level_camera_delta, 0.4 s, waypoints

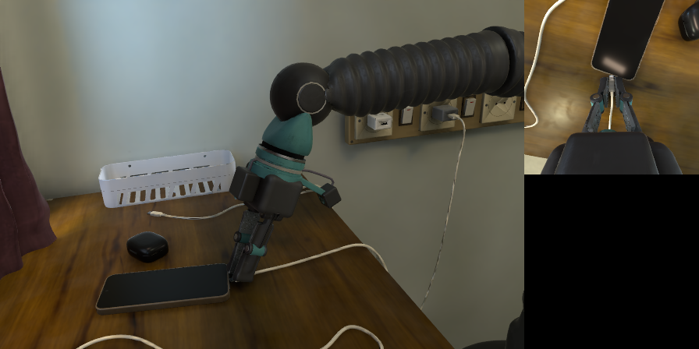R -47 330 513, -38 91 -19, -44 0 90, 9. Camera 1100, -2 37 93, 100 6 0

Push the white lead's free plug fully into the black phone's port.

R498500500500501499510
